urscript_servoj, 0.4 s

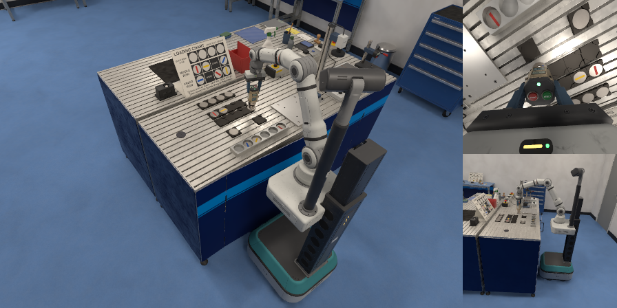R joints 7 27 84 0 69 15, 631 -65 1085, -1 0 -100, 37 93 0, 54. Torso joints 500. Base. Camera -477 921 2071, 55 -42 -72, -58 -82 3
servoj([0.1153, 0.4762, 1.4687, 0.0043, 1.2016, 0.2647])
rq_move(130)
set_torso([0.500])
set_base([0.000, 0.000, 0.0000])

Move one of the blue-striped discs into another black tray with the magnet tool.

servoj([0.1013, 0.7722, 0.9610, 0.0026, 1.4063, -0.0682])
rq_move(153)
